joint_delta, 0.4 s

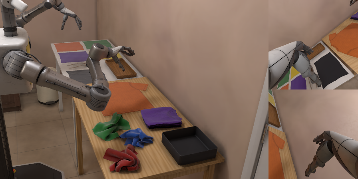R joints 61 33 -61 118 5 -72 43, 675 31 1071, 66 -1 -75, 58 64 50, 104, tips 9 -10 133, 25 112 135, 6 113 135, -11 113 131. L joints -21 82 55 130 89 -89 29, 413 534 1153, 0 0 -100, -100 0 0, 104, tips 9 10 133, 25 -112 135, 6 -113 135, -11 -113 131. Torso joints 700. Base. Camera 180 -1642 1747, 28 85 -44, 95 -30 4

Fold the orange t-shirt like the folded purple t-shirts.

R444494524577653266731500t500500500i500500500m500500500r500500500 L500501501499501499500500 T499 B500500500
